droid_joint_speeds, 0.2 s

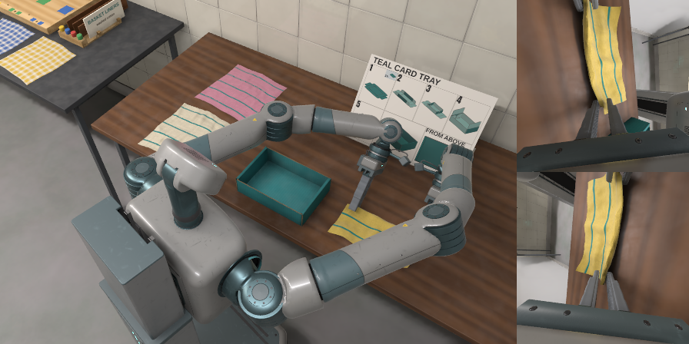R joints 104 28 -125 62 -55 111 105, 601 -333 28, -63 -13 -77, 75 16 -64, 18. L joints 90 -6 -93 48 129 -103 -19, 556 -130 28, -63 -13 -77, -75 -16 64, 20. Torso joints 509. Base. Camera -228 -602 1257, 41 49 -77, 73 -68 -4

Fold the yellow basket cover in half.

[0.02, -0.01, 0.01, -0.03, 0.01, 0.04, -0.01, 0.86, 0.03, 0.00, 0.02, -0.01, 0.01, -0.03, 0.01, 0.85, 0.000, 0.000, 0.000, 0.00]
